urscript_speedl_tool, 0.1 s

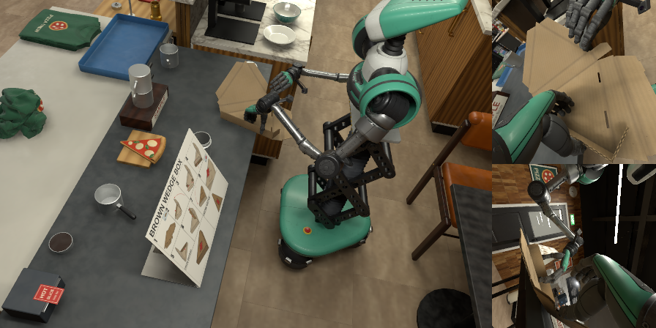R 238 1148 1370, -77 33 -55, 15 -74 -66, 58, tips 15 4 125, 21 77 126, 4 77 125, -13 77 122, -27 80 109. L 175 1192 1201, 6 99 -15, 38 -16 -91, 68, tips 12 -8 124, 19 -96 124, 4 -85 125, -12 -85 122, -27 -87 109. Base. Camera 2096, 8 77 63, 99 -10 0

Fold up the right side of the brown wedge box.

speedl(in_tool([0.028, 0.077, 0.045, 0.33, -0.02, -0.65]), a=5) # right
rq_move(150) # right
set_thumb([-0.006, 0.022, -0.010]) # right
set_index([0.000, 0.000, 0.000]) # right
set_middle([0.000, 0.000, 0.000]) # right
set_ring([0.000, 0.000, 0.000]) # right
set_little([0.000, 0.000, 0.000]) # right
speedl(in_tool([0.000, 0.000, 0.000, 0.00, 0.00, 0.00]), a=5) # left
rq_move(108) # left
set_thumb([-0.009, 0.021, 0.000]) # left
set_index([0.004, -0.012, -0.001]) # left
set_middle([0.000, 0.000, 0.000]) # left
set_ring([0.000, 0.000, 0.000]) # left
set_little([0.000, 0.000, 0.000]) # left
set_base([0.000, 0.000, 0.00])
